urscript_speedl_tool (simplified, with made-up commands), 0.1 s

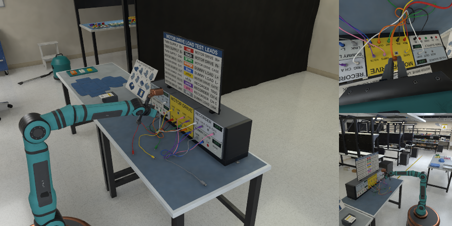R -91 844 1628, 51 57 65, -78 -1 62, 11. Camera 1070, -1 46 89, 100 2 0

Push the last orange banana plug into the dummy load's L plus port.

speedl(in_tool([0.032, -0.247, -0.061, 0.37, -0.06, 0.20]), a=5)
rq_move(255)
